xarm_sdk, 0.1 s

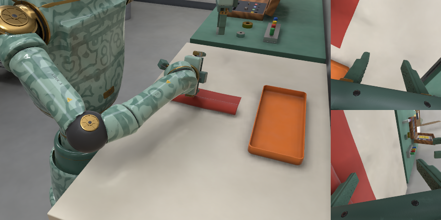R 421 145 91, -10 91 -39, -3 39 92, 109. L 422 326 185, -1 0 -100, -39 92 1, 60. Base. Camera 739 -704 591, -38 72 -59, 89 46 0
right.set_servo_cartesian([420.7, 144.8, 91.3, 113.3, -0.4, -174.1])
right.set_gripper_position(845)
left.set_servo_cartesian([422.4, 326.4, 184.8, 179.6, -0.5, -156.9])
left.set_gripper_position(464)
base.move(0.0, 0.0, 0.0)

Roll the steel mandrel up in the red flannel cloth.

right.set_servo_cartesian([423.4, 125.7, 92.8, 113.1, -0.4, -173.9])
left.set_servo_cartesian([422.6, 327.0, 184.1, 179.6, -0.5, -156.9])
base.move(0.2, 0.3, 0.0)
